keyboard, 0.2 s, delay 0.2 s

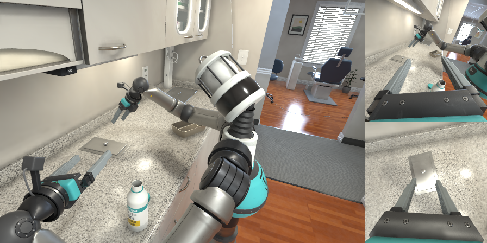R -274 459 916, -51 84 20, 53 12 84, 50. L -209 334 440, 12 7 99, 95 -29 -10, 80. Camera 635, 3 44 90, 100 -7 0

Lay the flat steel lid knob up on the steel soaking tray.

R> a21 f28 s3 i1 e8 l2
